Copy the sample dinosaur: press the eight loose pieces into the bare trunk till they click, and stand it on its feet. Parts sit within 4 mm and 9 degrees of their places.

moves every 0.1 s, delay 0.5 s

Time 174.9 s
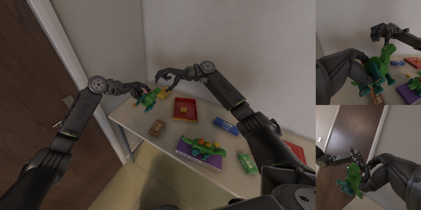C544 R506574358430562466430433523052t513507604i520572605m506572605r492534555l482533550e586585307 L487588353571567477455518413043t512488605i520432605m506432606r492473569l483472567e419596281

R484510490497502494500
R484512490
R486513491
R487512492
R489510493
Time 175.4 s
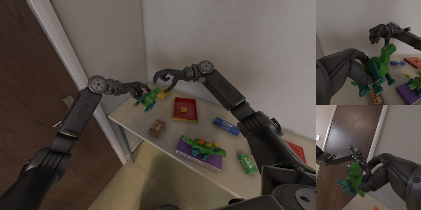C544 R503575357432565465427437526052t513507604i520572605m506572605r492534555l482533550e587584307 L487587353571567477455518413043t512488605i520432605m506432606r492473569l483472567e419596281

R491508494
R493505495
R496503496
hold
hold
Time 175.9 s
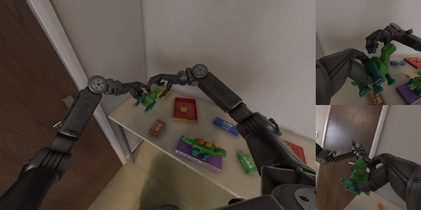C544 R498580354435567465424442529052t513507604i520572605m506572605r492534555l482533550e586585307 L487587353571567477455518413043t512488605i520432605m506432606r492473569l483472567e419596281

hold
Rt500504500i500498500m500497500
Rt500506500i500496500m500495500
Ri500496500
Rt500505500i500495500m500495500
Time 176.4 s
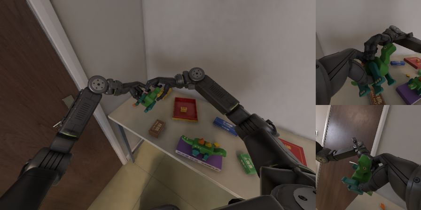C544 R495583352435567465424442529052t513507604i520572605m506572605r492534555l482533550e585587307 L487587353571567477455518413043t512488605i520432605m506432606r492473569l483472567e419596281

Rt500504500i500495500m500495500
Rt500504500i500495500
Rt500499500i500495500m500495500
Rt500506499i500497499m500497499
Rt502521495i499490498m499491497r500500498l501500498
Rt503535489i499484496m499485495
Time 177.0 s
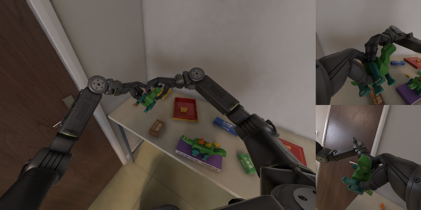C544 R495583352435567465424442529040t513513604i520566605m505566605r492534555l482533550e585587306 L487587353571567477455518413043t512488605i520432605m506432606r492473569l483472567e419596281

Rt504537486i498482495m499483494r500500497
Rt504537486i498480495m500481494l501500498
Rm500481493r500500498
Rr500500498l500500498
Rt504537485r500500498l500500498
hold
